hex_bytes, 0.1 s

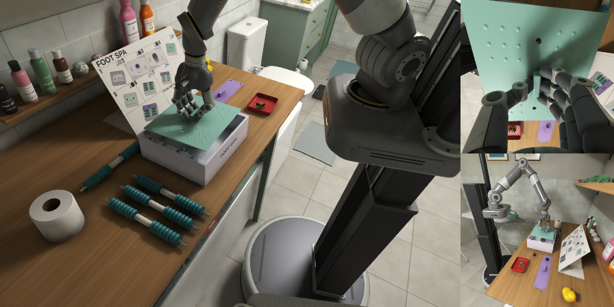R -86 563 782, -4 100 1, -90 -4 43, 8, tips 0 -18 176, 30 13 178, 0 14 178, -30 11 178. Base. Camera 731, 4 69 72, 100 -6 0

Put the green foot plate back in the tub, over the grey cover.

7DA80A83E7F17EF83CFFF800800800800800800800800800800800800800800800
